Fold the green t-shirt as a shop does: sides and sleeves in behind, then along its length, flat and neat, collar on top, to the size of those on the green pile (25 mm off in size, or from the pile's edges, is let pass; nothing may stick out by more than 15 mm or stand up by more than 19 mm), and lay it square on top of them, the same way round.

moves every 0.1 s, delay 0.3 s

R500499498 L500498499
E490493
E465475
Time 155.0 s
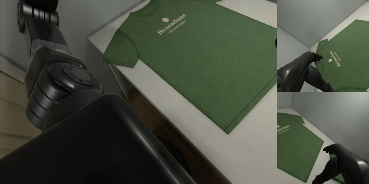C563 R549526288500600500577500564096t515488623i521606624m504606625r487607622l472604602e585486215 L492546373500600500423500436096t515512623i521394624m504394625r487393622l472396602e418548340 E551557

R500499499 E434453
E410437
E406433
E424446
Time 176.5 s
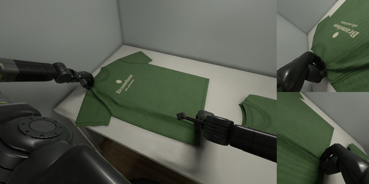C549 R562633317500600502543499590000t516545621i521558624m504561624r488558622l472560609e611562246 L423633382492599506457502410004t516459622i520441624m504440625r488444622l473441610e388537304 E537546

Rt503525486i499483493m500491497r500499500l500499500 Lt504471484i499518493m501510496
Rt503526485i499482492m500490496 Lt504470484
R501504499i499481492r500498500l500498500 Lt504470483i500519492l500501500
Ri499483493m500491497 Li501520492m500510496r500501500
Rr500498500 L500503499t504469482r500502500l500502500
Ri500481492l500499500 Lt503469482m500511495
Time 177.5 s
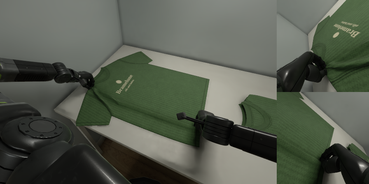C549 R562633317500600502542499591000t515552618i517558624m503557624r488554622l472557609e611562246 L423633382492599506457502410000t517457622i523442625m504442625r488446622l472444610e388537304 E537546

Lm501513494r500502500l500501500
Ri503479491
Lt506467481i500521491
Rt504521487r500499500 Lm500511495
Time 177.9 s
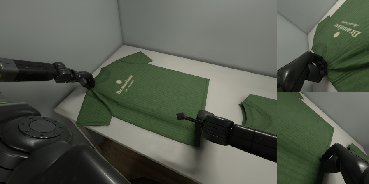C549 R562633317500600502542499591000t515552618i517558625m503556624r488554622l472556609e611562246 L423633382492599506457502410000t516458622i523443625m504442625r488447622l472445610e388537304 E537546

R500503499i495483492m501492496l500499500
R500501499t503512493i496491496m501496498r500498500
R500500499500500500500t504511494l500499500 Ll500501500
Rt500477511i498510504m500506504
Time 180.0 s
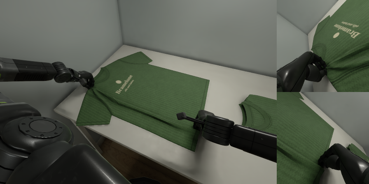C549 R562632316500600501542499591000t513561619i523550626m503547625r488547622l472549609e612561246 L423633382492599506457502410000t517458623i524443625m503442625r487449621l472447610e388537303 E537546

R500489500t504508494i497487494m501499497r499508501l498507501
R499492499t502479505i499508500m500516501r499520501l498517502
R499494498501500500500t502460507i500526500m500525501r500529500l500528500
R498496497502500499500i500524500m499529503
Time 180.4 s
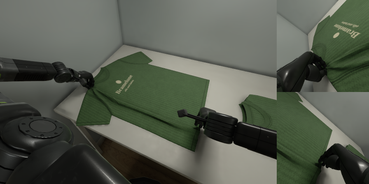C549 R561627316501600502543498590000t513561619i522550626m503547625r487548622l472550610e612558246 L423633382492599506457502410000t517458623i524443625m503442625r487449621l472447610e388537303 E537546

R496497496t501462509i501525501m500523502r501512499
R495498495501500500500t500473503i500514500m501512500r500505499l501507499
R495498496501500500500i499505500m501503499
R497499496501500499500t500493499
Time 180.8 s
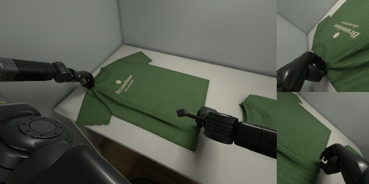C549 R560625315502600504543496590032t515527625i522573625m503575627r487576622l472577610e612558246 L423633382492599506457502410000t517458623i524443625m503442625r487449621l472447610e388537303 E537546

R497499497
R498500497501500500500
Rt501500500e499497502
R500500498
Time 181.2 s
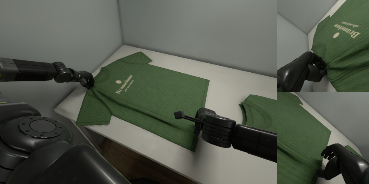C549 R559625314503600505543494590047t514516625i522578625m504578626r487578621l472580609e612558246 L423633382492599506457502410000t517458623i524443625m503442625r487449621l472447610e388537303 E537546

hold
R499500499
R499500499
R500501499
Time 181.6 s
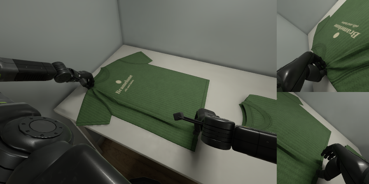C549 R558625313502600506543494590047t515516625i521578625m504578626r487578621l472581609e612558246 L423632382492599506457502410000t517458623i524443625m503442625r487449621l472447610e388536303 E537546

R500501499
hold
R500501499
R501503499
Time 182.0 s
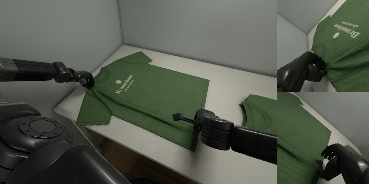C549 R558625313502600506543494590047t515516625i521578625m504578626r487578621l472581609e611558247 L423632382492599506457502410000t517458623i524443625m503442625r487449621l472447610e388536303 E537546

R501505499
R501506499
R500508499
R500508500
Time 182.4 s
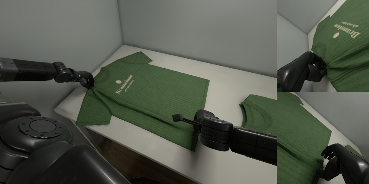C549 R558627313502600506543494590047t515516625i521578625m504578626r487578621l472581609e611559247 L423632382492599506457502410000t517458623i524443625m503442625r487449621l472447610e388536303 E537546

R501505500
hold
hold
hold
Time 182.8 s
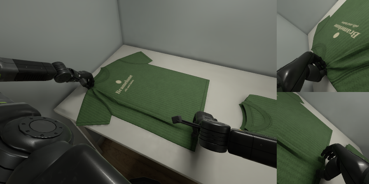C549 R557630313502600506543494590047t515516625i521578625m504578626r487578621l472581609e611561247 L423632382492599506457502410000t517458623i524443625m503442625r487449621l472447610e388536303 E537546

R500500499
R500501499
R500503499
R501503500
R501504500
R501504500
